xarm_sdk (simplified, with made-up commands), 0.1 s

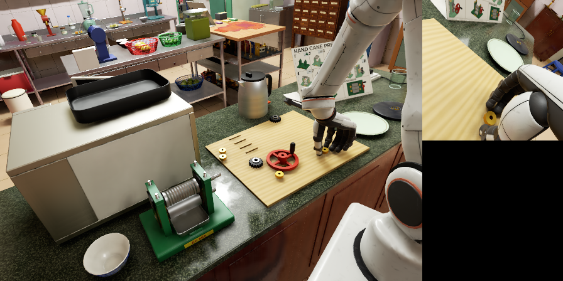R 357 -412 33, 0 0 -100, -20 -98 0, 35, tips 21 38 176, 30 95 178, 6 95 178, -18 95 173, -39 98 155. Base. Camera 124 412 626, 58 -59 -56, -75 -66 -9
arm.set_servo_cartesian([357.0, -412.5, 33.2, 180.0, -0.1, -11.7])
arm.set_gripper_position(218)
arm.move_thumb(21.4, 38.4, 176.4)
arm.move_index(29.9, 94.6, 178.2)
arm.move_middle(5.6, 94.6, 178.3)
arm.move_ring(-17.5, 95.2, 172.7)
arm.move_little(-39.3, 97.9, 155.4)
base.move(0.0, 0.0, 0.0)

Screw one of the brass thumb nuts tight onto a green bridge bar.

arm.set_servo_cartesian([356.9, -412.5, 32.9, 180.0, -0.1, -11.7])
arm.set_gripper_position(152)
arm.move_thumb(21.4, 43.4, 176.4)
arm.move_index(29.9, 88.7, 178.2)
arm.move_middle(5.6, 88.2, 178.3)
arm.move_ring(-17.5, 89.9, 172.7)
arm.move_little(-39.3, 91.6, 155.4)
base.move(0.0, -0.1, 0.0)
